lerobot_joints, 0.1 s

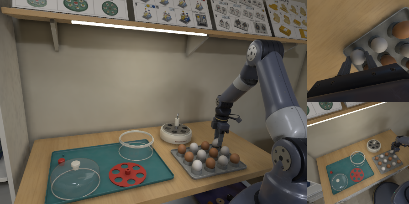R joints 32 49 83 -1 47 93, 469 -262 54, -1 -2 -100, -83 56 0, 42. Torso joints 572. Base. Camera -52 612 540, 75 -59 -29, -60 -79 7
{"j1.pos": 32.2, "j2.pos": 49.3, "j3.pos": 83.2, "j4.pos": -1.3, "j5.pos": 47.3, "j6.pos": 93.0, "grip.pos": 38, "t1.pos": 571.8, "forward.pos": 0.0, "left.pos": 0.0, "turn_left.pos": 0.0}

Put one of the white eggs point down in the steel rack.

{"j1.pos": 27.4, "j2.pos": 47.2, "j3.pos": 80.7, "j4.pos": -7.4, "j5.pos": 52.4, "j6.pos": 99.5, "grip.pos": 33, "t1.pos": 571.8, "forward.pos": -0.1, "left.pos": -0.2, "turn_left.pos": 0.0}
